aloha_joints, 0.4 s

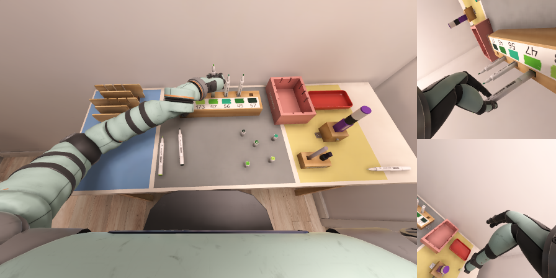R joints 14 130 21 88 150 -93 44, 421 -399 519, 0 0 -100, 100 0 0, 81, tips 13 -10 103, 18 89 104, 3 90 105. L joints 47 29 -50 108 16 -52 -16, 554 -19 157, 94 2 -33, -2 100 0, 4, tips 13 -27 105, 13 -49 106, 6 -38 54. Torso joints 247. Base. Head 0 57. Camera 122 -2 551, 43 0 -90, 0 -100 0
[0.826, 0.503, -0.878, 1.893, 0.282, -0.903, -0.276, 0.05, 0.013, -0.027, 0.105, 0.013, -0.049, 0.106, 0.006, -0.038, 0.054, 0.246, 2.267, 0.366, 1.539, 2.622, -1.624, 0.765, 1.00, 0.013, -0.010, 0.103, 0.018, 0.089, 0.104, 0.003, 0.090, 0.105, 0.247, 0.000, 0.000, 0.000, 0.000, 0.999]

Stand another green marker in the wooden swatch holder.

[0.820, 0.501, -0.880, 1.887, 0.272, -0.894, -0.278, 0.00, 0.014, -0.035, 0.103, 0.015, -0.040, 0.103, 0.006, -0.037, 0.053, 0.246, 2.268, 0.366, 1.539, 2.622, -1.624, 0.765, 1.00, 0.013, -0.010, 0.103, 0.018, 0.089, 0.104, 0.003, 0.090, 0.105, 0.247, 0.000, 0.000, 0.000, 0.000, 0.998]
